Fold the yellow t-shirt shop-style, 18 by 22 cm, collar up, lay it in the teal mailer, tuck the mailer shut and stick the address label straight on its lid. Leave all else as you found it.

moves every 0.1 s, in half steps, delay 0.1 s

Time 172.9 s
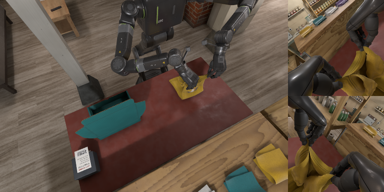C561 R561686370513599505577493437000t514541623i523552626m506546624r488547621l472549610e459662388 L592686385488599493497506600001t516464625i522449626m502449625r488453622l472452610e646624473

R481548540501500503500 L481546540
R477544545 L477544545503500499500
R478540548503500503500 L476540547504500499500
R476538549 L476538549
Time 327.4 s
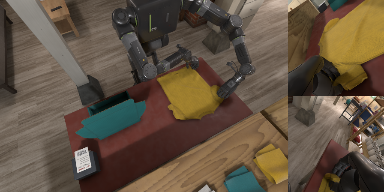C561 R581728440500600500593500537016t515530625i521560626m504561626r487559622l473560609e497671382 L625728378501600501581499559013t516469625i521440626m504440625r488441622l472439609e632655460

R496500501t500507500i500493500m500494500r500495500l500495500 L497500501t499495500i500506500m500505500r500505500l500505500
R496500499t500507499i500493499m500494499r500495500l500495500 L497500501t499495500i500507500m500505500r500506500l500505500
Rt500508499i500493498m500494499r500495500l500495500 Lt500494500i500507499m500505500r500506500l500506500
R496500499t500508499i500493498m500494499r500494500l500495500 L497500501t500494499i500507498m500506499r500506500l500506500
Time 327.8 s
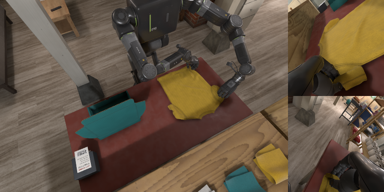C561 R581728439500600500593500537005t515534625i521554626m504555626r487554622l472554609e496671382 L625728377501600501581499559004t515464625i521446626m504445626r488446622l472445609e632655460

Rm500495500r500494500l500496500 Lt500492499i500506498m500506499r500505500
Rt500502499m500494500 Lt500496499i499503499m500506499
Rt501517494i499492497m500495497 L497500501t501488497i499506498m500503499
Rt503531487i498485494m501492495 Lt502474490i498514494m501506496
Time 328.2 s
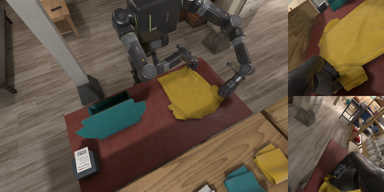C561 R580728439500600500593500537000t515536626i521551626m504551627r487548622l472549609e496671382 L625728377501600501581499559000t515464626i522448626m504449626r487452622l472450609e632655460

Rt505541480i498481491m501490493 Lt504463482i498520491m501509494
Rt505539480i499480490 Lt505461480i497522490m501510494
Ri501479490
hold
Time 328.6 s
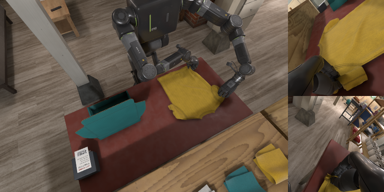C561 R580728439500600500593500537000t515539625i520552626m503550625r487547622l472549609e496671382 L625728377501600501581498559000t515462625i521448626m504450625r488453622l472451609e632655460

R496494501m502490495 L494486498m501510495
R492484499 L489468496t505461480
R490476497 L481452494
R489472496t505537481 L476446490e511470504
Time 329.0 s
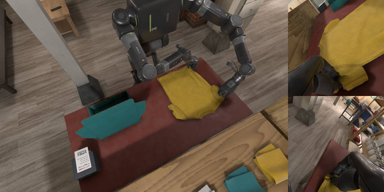C561 R580727439500600500593500537000t515539625i521552626m503549625r487547622l472549609e495670381 L624725377501600501581498559000t515462625i522449626m505450626r488453622l472451609e633653460

R485472495 L468450488i496522489
R483472494 L465452484
R482476492t505537481 L459456483
R480478491 L456460481m499511494
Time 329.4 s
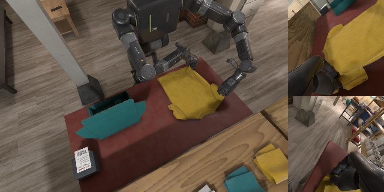C561 R577722438500600500593499537000t515540625i521552626m502550625r487547622l472549609e493668378 L618716374501600501581498559000t516461625i523448626m506449626r488453622l472451609e634648459

R478480491 L452466478
R476482490 L449470477
R476486490 L447476476
R474488489 L445480476e490488473
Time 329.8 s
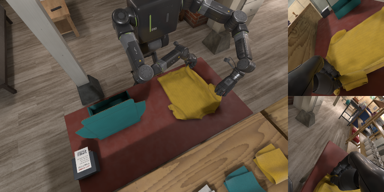C561 R574718436500600500593500537000t515540625i521552626m502550625r487547622l472549609e490666376 L609710370501600501581498559000t516461625i523448626m502451625r488453622l472451609e633646456

R474490489 L445488476
R474494489 L445494474
R476498490 L445500476
R476502490 L447506476
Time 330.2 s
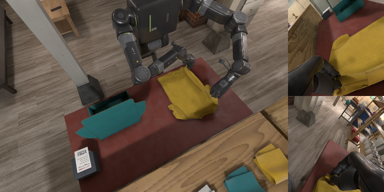C561 R569717434500600500593499537000t515540625i521552626m502550625r487547622l472549609e485665374 L599709365501600501581498559000t516461625i523448626m502451625r488453622l472451609e630645450

R475504492 L451512477
R475508492 L452518478
R479510493 L456524481
R482514492 L459528483e477510474
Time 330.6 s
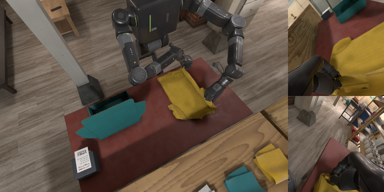C561 R565718432500600500593500537000t515540625i521552626m502550625r487547622l472549609e481666372 L590712360501600501581498559000t516461625i523448626m502451625r488453622l472451609e626648445

R485516493 L465532486
R485516495 L471534486
R489518496 L476540490
R490520497 L482542492
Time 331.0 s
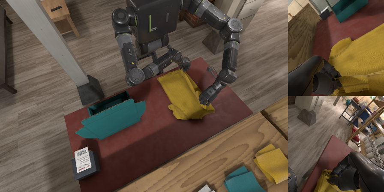C561 R562722430500600500593500537000t515540625i521552626m502550625r487547622l472549609e478667372 L584718357501600501581498559000t516461625i523448626m502451625r488453622l472451609e621651441

R494516498 L489530496
L494514500
hold
hold
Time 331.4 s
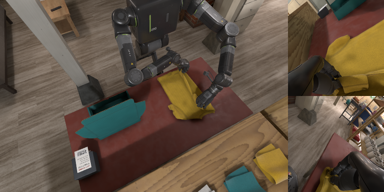C561 R561724430500600500593500537000t515540625i521552626m502550625r487547622l472549609e477668373 L582724356501600501581498559000t516461625i523448626m502451625r488453622l472451609e620653440

hold
hold
hold
L497496501
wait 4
R504498506 L505496504
R510496508 L512494508
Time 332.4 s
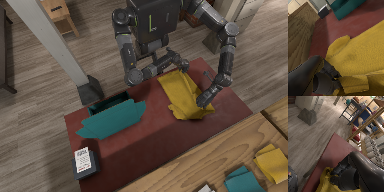C561 R562724430500600500593500537000t515540625i521552626m502550625r487547622l472549609e477668373 L582723357501600501581498559000t516461625i523448626m502451625r488453622l472451609e620653440

R514496509 L516494509
R514496509 L515494511
R514496509 L517494512
R514496509 L518494510
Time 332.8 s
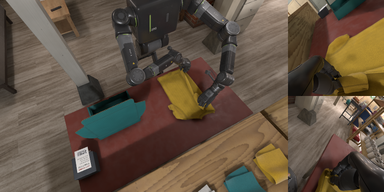C561 R565724431500600500593500537000t515540625i521552626m502550625r487547622l472549609e480669374 L586723358501600501581498559000t516461625i523448626m502451625r488453622l472451609e622653442

L511496506
hold
hold
hold
hold
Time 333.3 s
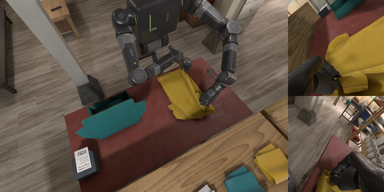C561 R566724432500600500593500537000t515540625i521552626m502550625r487547622l472549609e482669374 L587722359501600501581498559000t516461625i523448626m502451625r488453622l472451609e622653443

hold
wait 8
R506488506e516488497 L514474509
R516478509e526484498 L530452518
R525474514e533486502 L549440524
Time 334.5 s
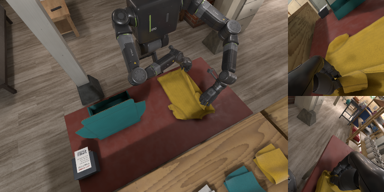C561 R567722433500600500593500537000t515540625i521552626m502550625r487547622l472549609e484667374 L590718360502600501581498559000t516461625i523448626m502452625r488453622l472451609e625651445

R529478516e533492509 L555448531e533468534
R530486518e534496511 L563462533e531474535
R530492516e535500516 L566472536
R530498516 L567484534
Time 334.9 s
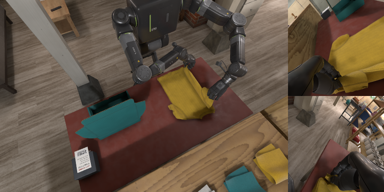C561 R573719436500600500593500537000t515540625i521552626m502550625r487547622l472549609e490666376 L602711366501600501581498559000t516461625i523448626m502452625r488453622l472451609e631646452

R525500514 L560488530
R510498508 L523494514
R492494499 L483494494
R480494491 L454494479
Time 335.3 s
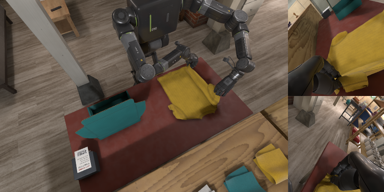C561 R576719437500600500593500537000t515540625i521552626m502550625r487547622l472549609e493667378 L608710369501600501581499559000t516461625i523448626m502452625r488453622l472451609e633645456

R475496487 L447496474
R476500490 L447502476
R476502490 L446508478
R477506493 L449522477e479508468
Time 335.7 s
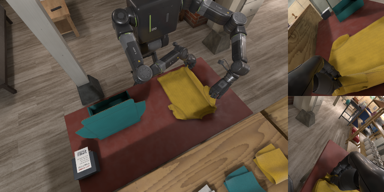C561 R572719435500600500593500537000t515540625i521552626m502549625r487547622l472549609e489667376 L598710365501600501581498559000t516461625i523448626m502452625r488453622l472451609e630646451

R476510490 L452532478
R477514493 L458540480
R480514491 L465540486
R483514494 L470540488
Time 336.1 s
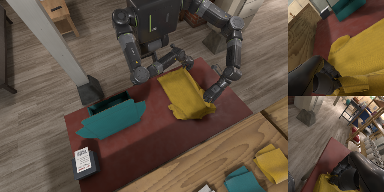C561 R568722433500600500593499537000t515540625i521552626m502549625r487547622l472549609e485668375 L590717361501600501581498559000t516461625i523448626m502452625r488453622l472451609e625650445

R487514496 L475538492
L485524495
hold
R497498501
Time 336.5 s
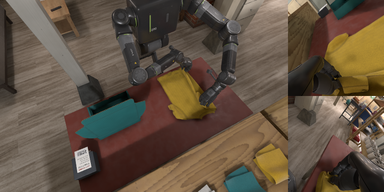C561 R567724433500600500593500537000t515540625i521552626m502549625r487547622l472549609e483669375 L587723359501600501581498559000t516461625i523448626m502452625r488453622l472451609e623653443

hold
hold
hold
R498498499
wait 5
R494500500t504532484i498482492m502493496r500503500l500502501 L494498498t503467483i496519491m503505496r500497500l500498500
R490500497t502511494i500499498m501507499r500511501l498512502 L490500497t501488494i498500499m502493500r499488501l498489502
R487500496t500486500i499516501m501520501r498526501l498525501 L487500496t499514500i499484501m500477502r499476502l498477501
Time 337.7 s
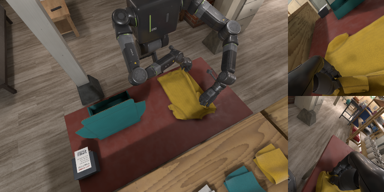C561 R566724432500600500593500537000t516541625i523553626m503551625r487550622l471552610e482669374 L587723359501600501581498559000t516460625i523446626m504449625r487450622l472448610e622653443

R487498496t499474500i498522500m501522500r499527500l500525500 L487500496t499525500i500478499m500477500r500477500l500476500
R489500496t499470501i498524499m501518500r501520499 L487498496t499529500i498479498m501480499r501479499
R489500496t499483500i499515499m501513500l502508499 L489498496t500517499i499486498m501488499r501489498l501491499
R489500496t500495500i500506499m500507500r501504499l501505499 L489498496t500505499m500494500l501494499
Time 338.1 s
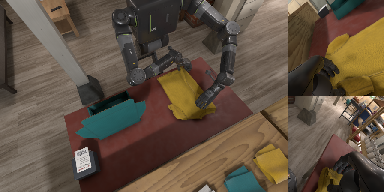C561 R564724431500600500593500537046t515515625i521577626m504574625r487577622l471577610e480669374 L585723358501600501581498559046t515485624i521424625m504424625r488423622l471424610e621653442

R489498496t500501500 L489498496t500499500i500498500
R489500496r500501500 L487500496
R487500496 L489500496
R487500496 L489500496
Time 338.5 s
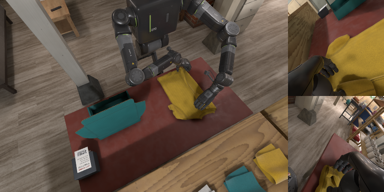C561 R562725430500600500593500537048t515515625i521578625m504578625r488579622l472580609e478668373 L583723357501600501581498559048t515484624i521422625m504422625r488422621l472420609e620653441

R487498496 L487498496
R483498494 L479496493i500501500
R476496490 L474494489
R470496488 L468494488e485492480
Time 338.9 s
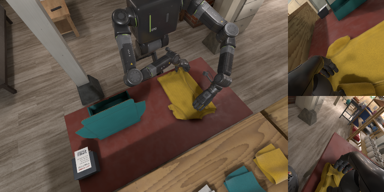C561 R559724429500600500593500537048t515516625i521578625m504578625r488579622l472580609e475668372 L580723356501600501581498559047t515484624i521422625m504422625r488422621l472420609e619654439

R468492488 L468490488
R469476486 L470474488
R469458486 L474456489
R465448484e473458479 L472444489
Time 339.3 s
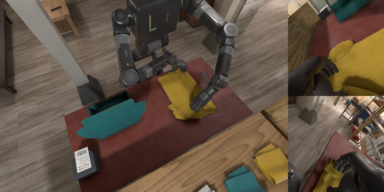C561 R554721426501600500593499537048t515516625i521578625m504578625r488578622l472580609e469665370 L574719353501600501581498559047t515484624i521422625m504422625r488422621l472420609e617651436

R459452483 L469444486
R452466478 L461456483
R447482476 L456468481
R442492472 L448478479
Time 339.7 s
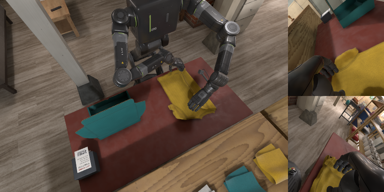C561 R545714422501600500593499537048t515516625i521578625m504578625r488578622l472580609e460658366 L568711350501600501581498559047t515484624i521422625m504422625r488422621l472420609e615647432

R436494471 L444482478
R434494470 L438488478e461490466
R432496469 L437490479
R432496469 L435492481
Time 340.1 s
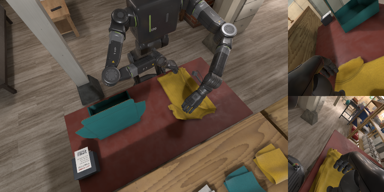C561 R534713417501600500593499537048t515516625i521578625m504578625r488578622l472580609e448655366 L558709346502600501581498559047t515484624i521422625m504422625r488422621l472420609e610646428

R434498470 L437494481
R436498471 L437494481
R442498472 L442496483
R461498483 L461496489
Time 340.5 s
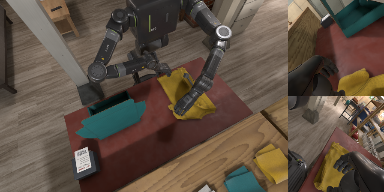C561 R520713410501600500593499537048t515516625i521578625m504578625r488578622l472580609e429648370 L544708341502600501581498559047t515484624i521422625m504422625r488422621l472420609e599645421

hold
hold
L503498503
hold
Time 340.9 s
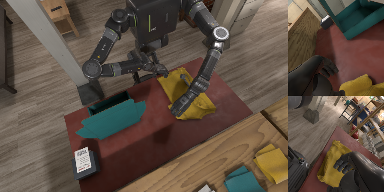C561 R518713409501600500593499537048t515516625i521578625m504578625r488578622l472580609e426646370 L542708340501600501581498559047t515484624i521422625m504422625r488422621l472420609e597645420

hold
hold
hold
hold
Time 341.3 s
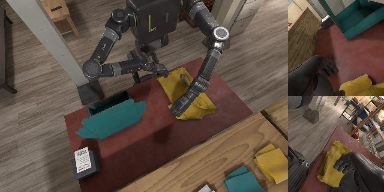C561 R518713409500600500593499537048t515516625i521578625m504578625r488578622l472580609e426646370 L542708340502600501581498559047t515484624i521422625m504422625r488422621l472420609e597645420

hold
R501512503 L501516503500502500500
R499526502499500502500 L501534504e490516499
R499538502 L499550504500502500500e484526499
R500540500 L497552501500502500500e481526500
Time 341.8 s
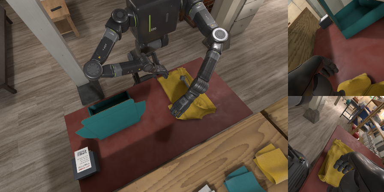C561 R518717409500600500593500537048t515516625i521578625m504578625r488578622l472580609e427648371 L542714341502600501581498558047t515484624i521422625m504422625r488422621l472420609e596648420

R502542501 L497556501500504500500
R501542503497498501500 L499558504
R501538503e513514500 L499552504
R501534503499500502500 L501546503498502499500
